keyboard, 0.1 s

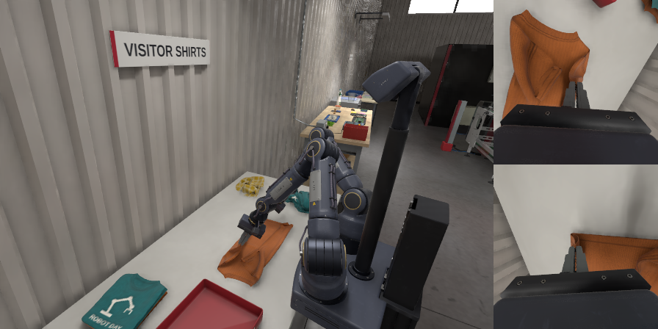R 137 833 1278, -48 85 22, 77 53 -36, 2. L 10 768 945, -41 91 7, -89 -42 17, 3. Base. Camera 889, 2 39 92, 100 -4 0

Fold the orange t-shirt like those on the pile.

R> d2 x2 L> d3 f3 s2 q1 j1 z2
